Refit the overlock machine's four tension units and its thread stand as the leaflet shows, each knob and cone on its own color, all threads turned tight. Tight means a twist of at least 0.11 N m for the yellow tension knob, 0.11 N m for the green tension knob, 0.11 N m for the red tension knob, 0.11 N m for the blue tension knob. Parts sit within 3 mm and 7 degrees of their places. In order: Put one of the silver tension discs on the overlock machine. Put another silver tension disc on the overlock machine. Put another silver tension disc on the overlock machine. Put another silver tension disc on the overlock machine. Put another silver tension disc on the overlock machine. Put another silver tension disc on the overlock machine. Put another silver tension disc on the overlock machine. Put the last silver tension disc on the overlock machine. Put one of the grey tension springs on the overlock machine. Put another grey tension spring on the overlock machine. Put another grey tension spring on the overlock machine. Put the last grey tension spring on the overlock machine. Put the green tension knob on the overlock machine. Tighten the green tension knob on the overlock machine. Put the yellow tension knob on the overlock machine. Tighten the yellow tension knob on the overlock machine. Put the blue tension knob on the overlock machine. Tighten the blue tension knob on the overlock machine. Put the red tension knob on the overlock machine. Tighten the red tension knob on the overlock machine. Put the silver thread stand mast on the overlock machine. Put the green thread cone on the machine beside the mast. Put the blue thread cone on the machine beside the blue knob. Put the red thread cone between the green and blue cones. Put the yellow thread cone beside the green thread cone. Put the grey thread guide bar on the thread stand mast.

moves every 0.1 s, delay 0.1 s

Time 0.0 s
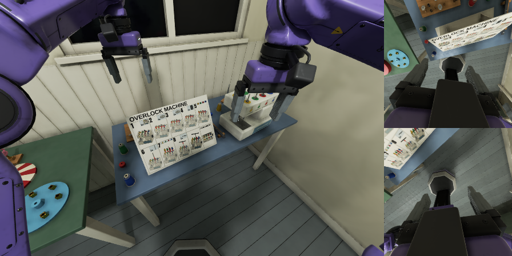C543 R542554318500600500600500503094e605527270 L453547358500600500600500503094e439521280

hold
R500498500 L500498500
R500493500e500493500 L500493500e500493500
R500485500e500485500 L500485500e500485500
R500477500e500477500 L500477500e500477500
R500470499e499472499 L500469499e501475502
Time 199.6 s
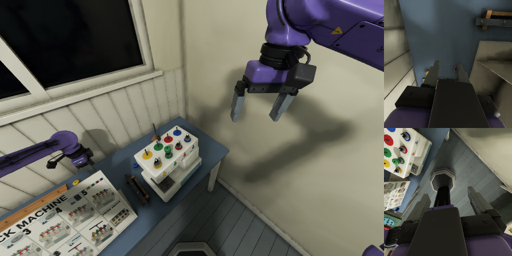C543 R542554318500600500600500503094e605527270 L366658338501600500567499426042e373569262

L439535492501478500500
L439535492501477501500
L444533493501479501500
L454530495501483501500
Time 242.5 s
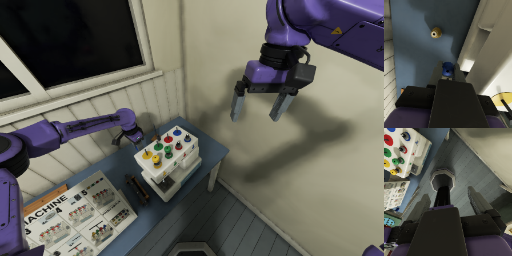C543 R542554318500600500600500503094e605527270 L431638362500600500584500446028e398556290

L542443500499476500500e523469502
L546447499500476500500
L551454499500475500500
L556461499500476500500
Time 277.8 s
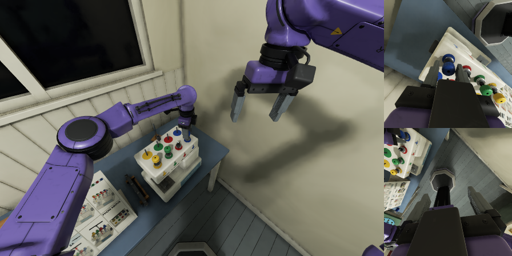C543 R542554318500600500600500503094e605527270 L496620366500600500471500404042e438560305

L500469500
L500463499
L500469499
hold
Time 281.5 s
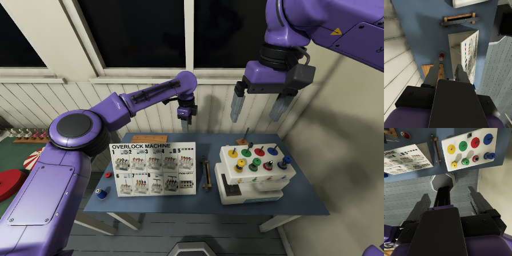C543 R541554318500600500600500503094e605527270 L496607366500600500471500404042e439554304

L453501492500487500500
L440503490500484500500e444491487
L432504489500482500500e440493483
L430503488499481500500e442496480
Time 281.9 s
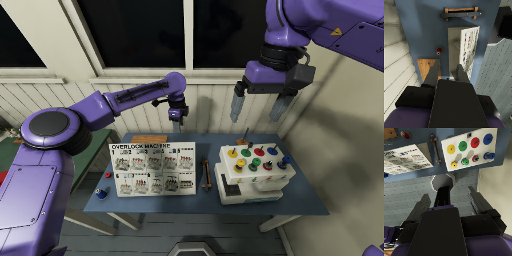C543 R541554318500600500600500503094e605527270 L481607364500600501486501401042e422551300

L430502489499480500500e446496477
L430501489499480500500e450498475
L429501489499480500500e453499473
L429501489499480500500e456501471
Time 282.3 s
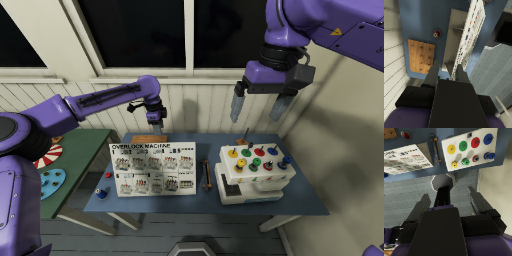C543 R541554318500600500600500503094e605527270 L458608360500600501508501400042e404550292

L429501488499480500500e459503471
L429503488499480501500e462505470
L430505487499480501500e465507469
L430507487499480501500e467510469
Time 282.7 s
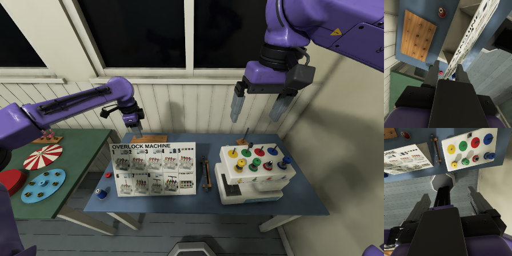C543 R541554318500600500600500503094e605527270 L434609356501600500531500405042e391551282

L431511485500480500500
L432515484500480500500
L435522483500480500500
L438528483499480501500
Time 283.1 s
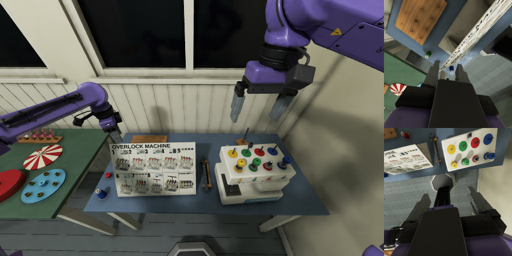C543 R541554318500600500600500503094e605527270 L411613351501600501552500414042e381556271

L442536484499479501500
L447543486499479501500e484523481
L454551489500479500500
L460556492500479500500
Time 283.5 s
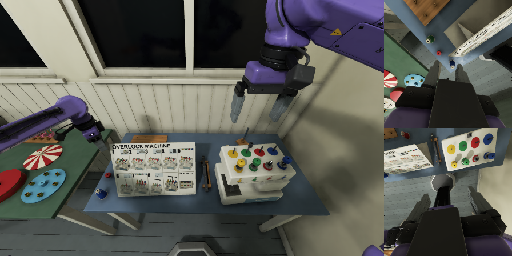C543 R541554318500600500600500503094e605527270 L392625346500600500571500429042e375563264

L466561494500479501500
L472564496500479501500
L477566498500480501500
L481567500501482500500e504518514
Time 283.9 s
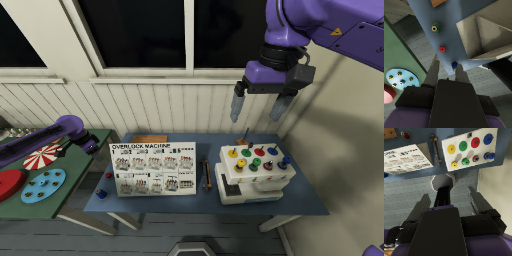C543 R541554318500600500600500503094e605527270 L381645344500600499586500448042e374568265

L484568501501484500500e506521518
L488568502501486500500e509522521
L492559502501490500500e510519521
L496548501501494501500e509516517
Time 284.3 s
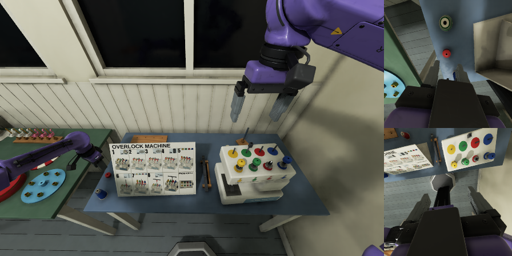C543 R541554318500600500600500503094e605527270 L376668344501600499594499465042e377575271

L499529501501497501500e505511510
hold
hold
hold
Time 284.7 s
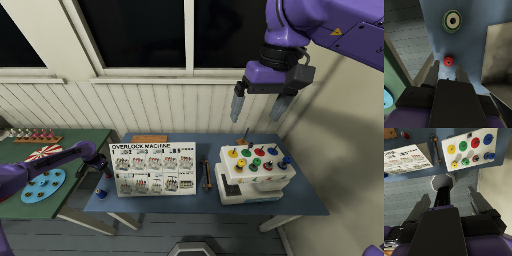C543 R541554318500600500600500503094e605527270 L375677345500600500595500469042e379578274

hold
hold
L501510500
L502519499500500499500
L502524499
